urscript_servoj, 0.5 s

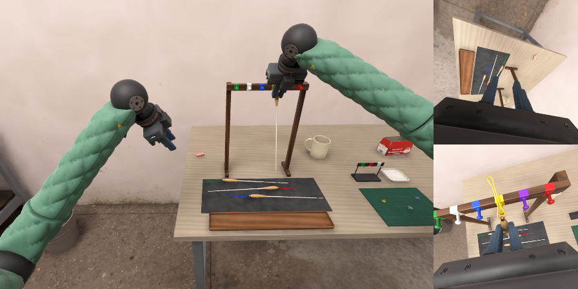R joints 76 51 -55 107 -119 97 51, 854 -319 401, 52 -5 -85, -11 -99 0, 13. L joints 51 24 -34 114 -123 103 148, 770 52 287, 33 -38 -86, 94 6 33, 32. Torso joints 737. Camera 154 -14 665, 83 -11 -54, -13 -99 0
servoj([1.3313, 0.8841, -0.9546, 1.8627, -2.0787, 1.6935, 0.8922]) # right
rq_move(224) # right
servoj([0.8900, 0.4229, -0.5980, 1.9899, -2.1412, 1.8017, 2.5771]) # left
rq_move(182) # left
set_torso([0.737])

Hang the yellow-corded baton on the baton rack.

servoj([1.3017, 0.8888, -0.9639, 1.8631, -2.1004, 1.6614, 0.8924]) # right
rq_move(255) # right
